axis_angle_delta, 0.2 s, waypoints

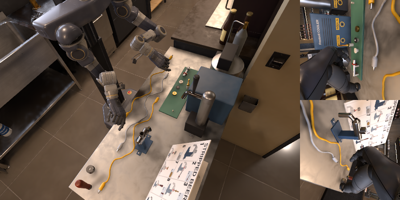R 381 -402 114, -13 -68 -72, 99 -14 -4, 45, tips 15 5 124, 15 87 125, 6 44 74, -10 40 66, -21 39 59. L 431 98 98, 34 59 -73, -85 53 3, 44, tips 15 -5 124, 16 -86 125, 6 -44 74, -10 -40 66, -21 -39 60. Base. Camera 796 -612 893, -34 45 -83, 87 49 -9

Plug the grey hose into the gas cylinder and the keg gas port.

right position: 1.8 -3.5 -1.9; rotation: -0.01 -0.11 0.99 4.0; gripper: 3.0; thumb: 0.0 1.5 0.0; index: 0.1 -1.4 0.0; middle: 0.0 0.0 -0.1; ring: 0.0 0.0 -0.1; little: 0.0 0.0 -0.1
left position: 0.0 -1.0 -1.8; rotation: -0.20 0.15 0.97 4.6; gripper: 3.0; thumb: 0.0 -1.5 0.0; index: 0.0 1.4 0.0; middle: 0.0 0.0 0.0; ring: 0.0 0.0 -0.1; little: 0.0 -0.1 -0.2
base: 0.0 0.0 0.0
